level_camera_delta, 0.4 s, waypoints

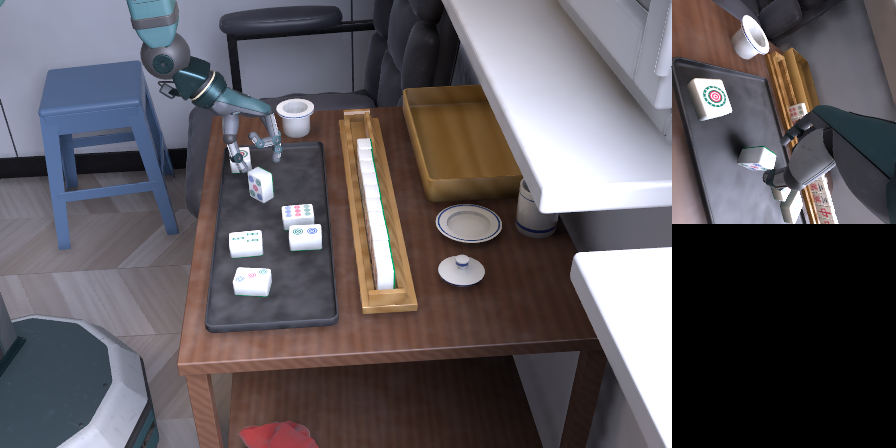R -151 701 1152, 18 93 -31, 87 -1 49, 29, tips 15 16 124, 15 77 126, 6 44 74. Camera 779, -2 59 81, 100 3 0

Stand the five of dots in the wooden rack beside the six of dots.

R498501501469467477500t500500500i500500500m499500500
